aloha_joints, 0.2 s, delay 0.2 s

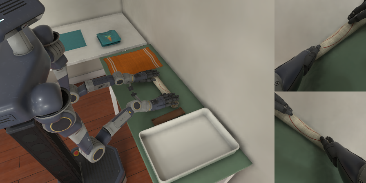R joints -8 13 -22 76 -42 -34 54, 588 -40 777, 47 2 -88, 88 3 47, 32, tips 56 104 74, 28 147 91, 4 155 101, -18 146 93, -40 122 85. L joints -39 5 39 84 -9 -23 6, 581 185 778, 48 2 -88, -88 -3 -48, 30, tips 56 -104 74, 27 -144 96, 5 -153 102, -17 -148 95, -40 -123 85. Torso joints 574. Base. Camera 221 -670 1681, 21 66 -72, 93 -36 -6
[-0.686, 0.090, 0.685, 1.473, -0.155, -0.399, 0.105, 0.31, 0.056, -0.104, 0.074, 0.027, -0.144, 0.096, 0.005, -0.153, 0.102, -0.017, -0.148, 0.095, -0.040, -0.123, 0.085, -0.135, 0.222, -0.389, 1.326, -0.740, -0.600, 0.941, 0.33, 0.056, 0.104, 0.074, 0.028, 0.147, 0.091, 0.004, 0.155, 0.101, -0.018, 0.146, 0.093, -0.040, 0.122, 0.085, 0.574, 0.000, 0.000, 0.000]

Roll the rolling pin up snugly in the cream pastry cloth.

[-0.604, 0.198, 0.671, 1.372, -0.083, -0.395, -0.047, 0.30, 0.056, -0.104, 0.074, 0.027, -0.142, 0.098, 0.005, -0.153, 0.101, -0.017, -0.145, 0.096, -0.040, -0.123, 0.085, -0.140, 0.304, -0.381, 1.222, -0.719, -0.574, 0.952, 0.31, 0.056, 0.104, 0.074, 0.027, 0.143, 0.097, 0.004, 0.153, 0.103, -0.018, 0.145, 0.097, -0.040, 0.122, 0.085, 0.574, 0.000, 0.000, 0.000]
